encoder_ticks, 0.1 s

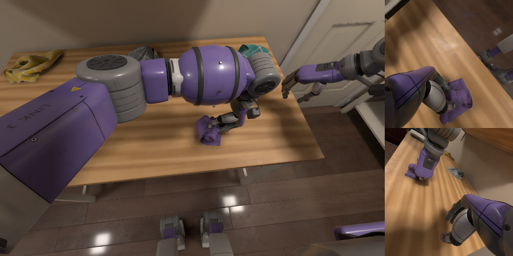R joints 120 82 -118 96 124 -43 -63, 441 -371 882, -1 0 -100, 58 82 0, 29, tips 15 25 124, 21 69 125, 4 69 125, -12 70 121. L joints 94 -11 -95 74 69 -95 -5, 375 -100 840, 1 74 -67, 1 67 74, 7, tips 14 -32 125, 21 -54 126, 4 -53 126, -13 -48 122. Torso joints 438. Base. Head -6 63. Camera 147 -6 1300, 45 -4 -89, -10 -100 0
3414,2985,700,3135,3459,1558,1334,29,15,25,124,21,69,125,4,69,125,-12,70,121,3114,1928,973,2884,2833,970,1997,7,14,-32,125,21,-54,126,4,-53,126,-13,-48,122,438,0,0,2048,1984,2765

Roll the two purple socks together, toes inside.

3414,2985,700,3135,3459,1559,1334,29,15,25,124,21,69,125,4,70,125,-12,70,121,3116,1929,975,2886,2834,968,1996,19,15,-26,125,21,-64,127,4,-65,127,-13,-60,123,438,0,0,2048,1984,2764
